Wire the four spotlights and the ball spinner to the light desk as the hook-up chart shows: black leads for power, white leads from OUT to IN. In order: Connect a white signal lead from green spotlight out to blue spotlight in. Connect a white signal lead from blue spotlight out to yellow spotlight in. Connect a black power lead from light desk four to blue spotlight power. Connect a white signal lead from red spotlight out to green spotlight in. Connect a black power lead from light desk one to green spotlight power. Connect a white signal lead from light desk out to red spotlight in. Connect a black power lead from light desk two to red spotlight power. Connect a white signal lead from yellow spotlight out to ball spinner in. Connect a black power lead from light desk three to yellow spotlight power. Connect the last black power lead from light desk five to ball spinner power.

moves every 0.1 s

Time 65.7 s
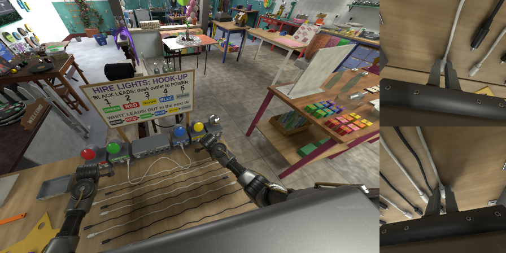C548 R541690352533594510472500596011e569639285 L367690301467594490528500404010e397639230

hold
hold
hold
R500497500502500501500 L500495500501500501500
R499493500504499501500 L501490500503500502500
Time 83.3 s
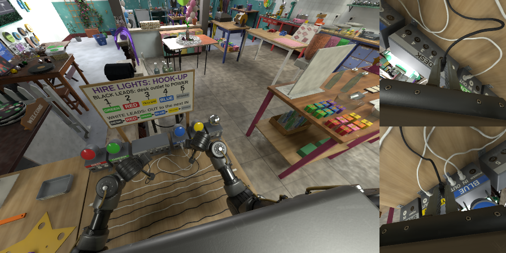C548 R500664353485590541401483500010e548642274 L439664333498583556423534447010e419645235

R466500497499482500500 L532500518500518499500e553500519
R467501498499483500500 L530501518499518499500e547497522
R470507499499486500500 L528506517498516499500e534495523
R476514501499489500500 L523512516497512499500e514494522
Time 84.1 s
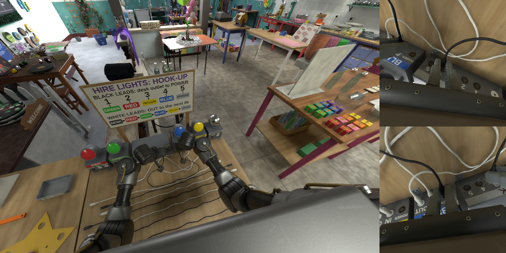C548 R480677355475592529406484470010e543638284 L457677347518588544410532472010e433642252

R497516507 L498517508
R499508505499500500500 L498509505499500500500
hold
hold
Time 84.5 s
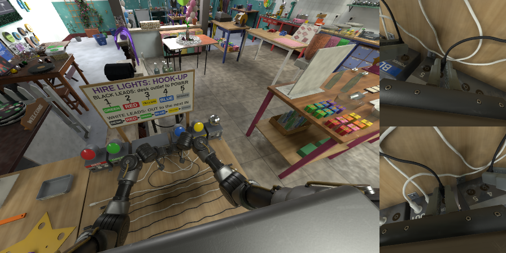C548 R479682357475593528406484470010e544637288 L456682350518589542409531472010e430641255

R500500500
hold
hold
R500501502 L499501503
R499501504 L498501505500499500500
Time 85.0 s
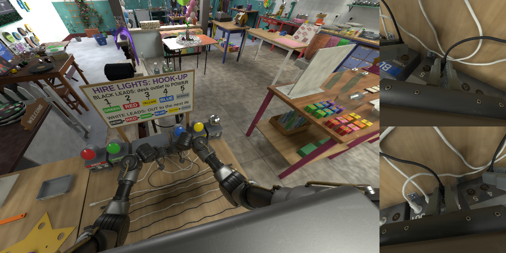C548 R479682358475593528406484470010e544636288 L456682350517589542409531471010e429640256

R498501505 L498500507
R498500506 L498500507
R498500507 L498500506
R498499506 L498499505
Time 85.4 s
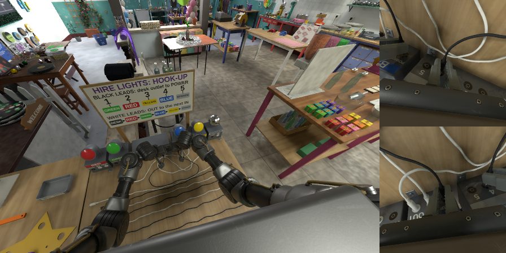C548 R478682360475593528406484470010e543635291 L455682353517589542409531471010e429640258

L498499505
R499500504501501500500
hold
hold
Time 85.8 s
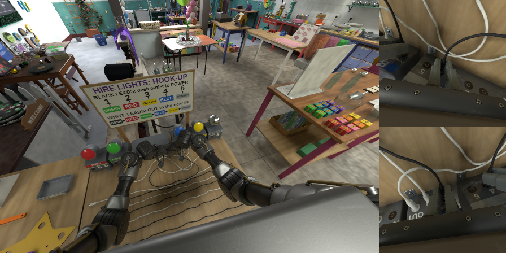C548 R478682361476593528406485470010e543635292 L455682354517590541409531471010e429639260

R499500506 L498499506
R497500509 L497499509
R496500513 L495499513
R496500515 L495499515
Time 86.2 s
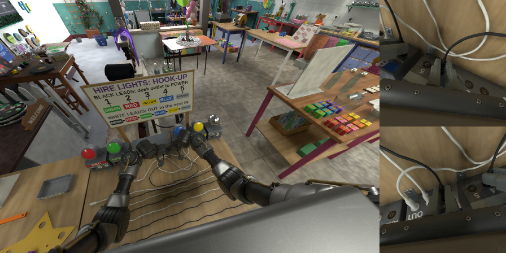C548 R477682363476593527406485470010e541634295 L454682356517590540409531471010e429639263

R496500515 L495499515
R497500510
R498500507 L497500507
R499500503 L499500503
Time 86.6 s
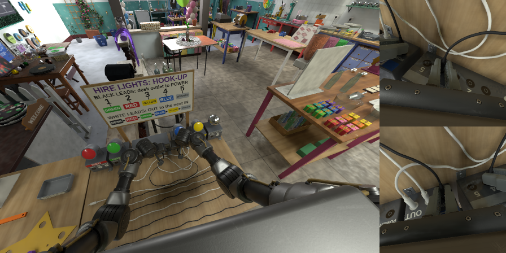C548 R477682364476593527406485470010e541633295 L454682356517590540409531471010e429638263

R500500501 L500500500
R501500499 L500500498
R501500499 L500500498
hold
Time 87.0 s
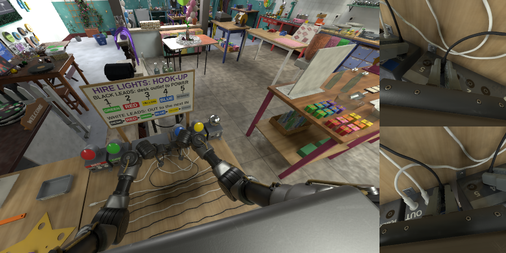C548 R477682362476593528406484470010e543634292 L455682354517589542410531471010e429639259

hold
R501500500500500500511 L500500498499500501511
L500500499
R500500500 L500500499500500500500
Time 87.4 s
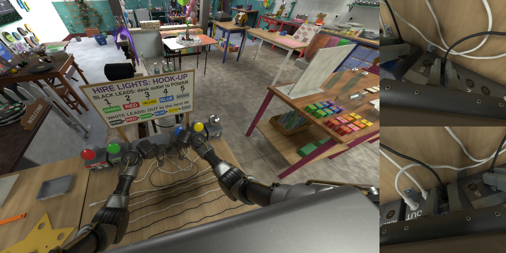C548 R478682362475593528406484470021e543634292 L455682355517589541409530471010e429639260

hold
R499497499 L499498498
R502494497 L499495496
R504489494 L500490493
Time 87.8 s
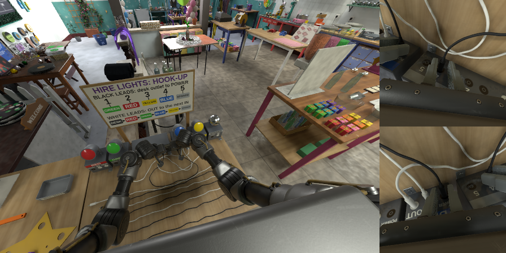C548 R478681362476593528406484470021e543635291 L454681354517589542409531471021e429639259

R507484491 L500485490
R510480486500501499500 L500481485500500501500
R515478482501503499500 L498479479501499502500
R520478477502507499500 L494478473502497504500
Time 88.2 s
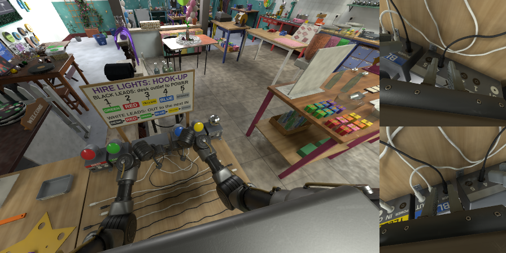C548 R482673356476593529405485472021e540638283 L454673347516589543409530471021e437641254

R525479474503511498500 L490478468504495507500
R528479472505513497500 L487478464505493510500
R530480472505515496500 L485479462506492512500e463507471
R528482473505515497500 L485480464506492511500
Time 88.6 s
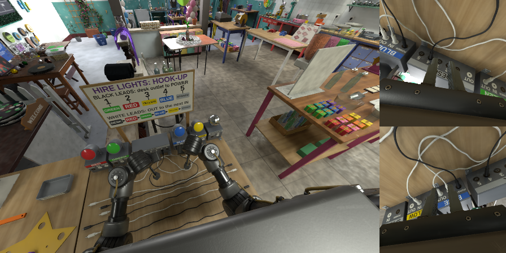C548 R494664345486591539401490489021e547643272 L448664333499587550409520464021e432645241

R525484476504514497500 L486483469506493510500
R520489482503510498500 L491488476504495507500
R513493489502507499500 L494493485502497505500
R507497495501504499500 L498497493501498502500
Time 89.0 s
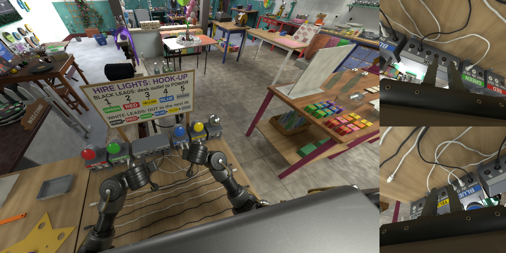C548 R502658337495589545400492504021e555644269 L444658322486582555410513458021e421645236

Re497500498
R499500500 L499500500
L499500500
hold
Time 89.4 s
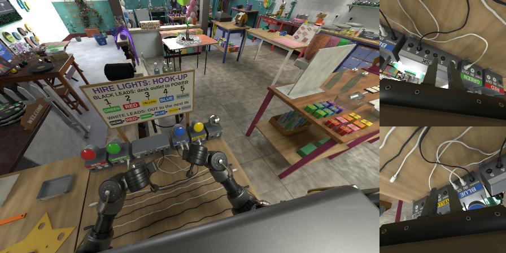C548 R503658336496589546400493505021e555644268 L444658321485582555411513457021e420645235

hold
R501500500
R501500500
R501500500
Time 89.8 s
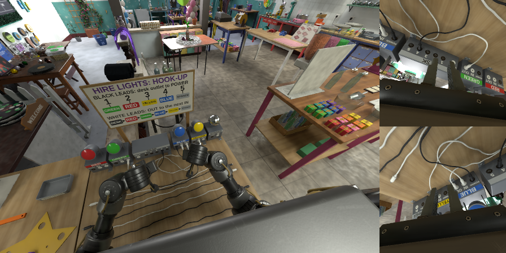C548 R503658336496589545400493505021e554644268 L444658322485582555411513457021e420645235

hold
hold
B500500501
B500500509
